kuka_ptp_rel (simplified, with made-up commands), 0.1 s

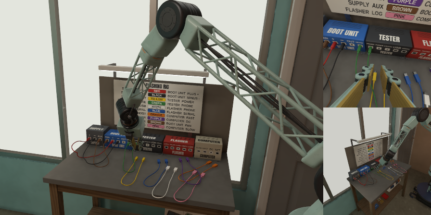R joints 34 54 95 107 -30 -58, 728 -660 91, 1 -58 -81, -100 0 -1, 22. Torso joints 149. Camera 386 554 694, 16 -94 -28, -98 -18 4

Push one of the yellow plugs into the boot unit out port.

PTP_REL {A1 -0.02, A2 -0.08, A3 0.36, A4 -0.49, A5 0.08, A6 0.49}
GRIP(22.4)
